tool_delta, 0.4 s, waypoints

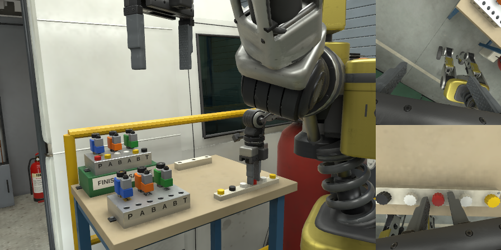R 216 359 961, 0 100 0, 67 0 74, 33. L -37 -21 477, 0 100 0, 55 0 84, 110. Base. Camera 391, 0 17 99, 100 2 0

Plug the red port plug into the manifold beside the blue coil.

R500500500500500500467
